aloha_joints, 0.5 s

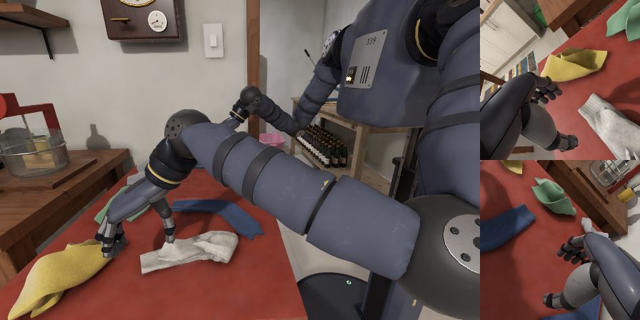R joints 15 31 -26 127 20 -88 29, 467 -170 908, 0 -1 -100, 98 18 0, 66, tips 15 6 124, 21 87 125, 4 87 125, -12 88 121, -27 88 110. L joints 36 36 -41 100 25 -78 44, 591 217 889, 0 0 -100, -100 -8 0, 72, tips 15 -3 124, 21 -90 125, 4 -90 125, -12 -89 121, -28 -91 109. Torso joints 734. Base. Camera 417 548 1161, -1 -94 -35, -100 2 -3
[0.632, 0.625, -0.715, 1.743, 0.428, -1.355, 0.770, 0.75, 0.015, -0.003, 0.124, 0.021, -0.090, 0.125, 0.004, -0.090, 0.125, -0.012, -0.089, 0.121, -0.028, -0.091, 0.109, 0.256, 0.539, -0.453, 2.208, 0.348, -1.543, 0.506, 0.69, 0.015, 0.006, 0.124, 0.021, 0.087, 0.125, 0.004, 0.087, 0.125, -0.012, 0.088, 0.121, -0.027, 0.088, 0.110, 0.734, 0.000, 0.000, 0.000]

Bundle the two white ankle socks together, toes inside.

[0.639, 0.547, -0.735, 1.687, 0.330, -1.396, 0.868, 0.56, 0.015, -0.014, 0.124, 0.021, -0.081, 0.125, 0.004, -0.080, 0.125, -0.012, -0.080, 0.121, -0.028, -0.079, 0.109, 0.256, 0.539, -0.452, 2.208, 0.349, -1.542, 0.506, 0.69, 0.015, 0.006, 0.124, 0.021, 0.088, 0.125, 0.004, 0.087, 0.125, -0.012, 0.088, 0.121, -0.028, 0.089, 0.109, 0.734, 0.000, 0.000, 0.000]
